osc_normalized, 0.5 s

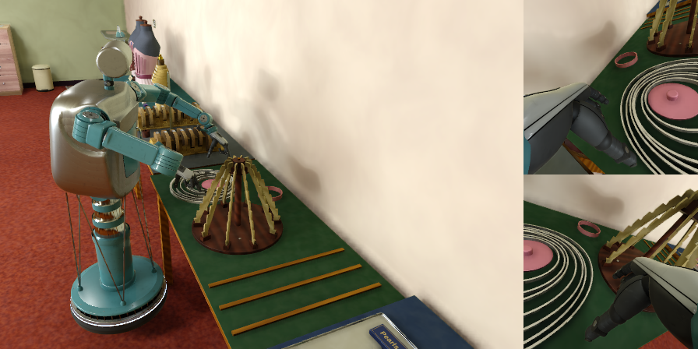R 375 1 96, 4 22 -97, 97 -26 -2, 72, tips 15 -12 123, 15 106 124, 6 43 74. L 483 380 86, -9 -29 -95, -97 23 3, 72, tips 15 12 123, 16 -105 123, 6 -43 75. Base. Camera 658 -1591 950, 3 90 -44, 100 -1 4

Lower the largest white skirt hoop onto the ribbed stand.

[0.018, 0.117, -0.312, 0.133, -0.053, -0.019, -0.51, 0.000, 0.000, 0.000, 0.000, 0.000, 0.000, 0.000, 0.000, 0.000, -0.009, 0.036, -0.261, -0.058, -0.016, -0.052, -0.50, 0.000, 0.000, 0.000, 0.000, 0.000, 0.000, 0.000, 0.000, 0.000, 0.000, 0.000, 0.000]
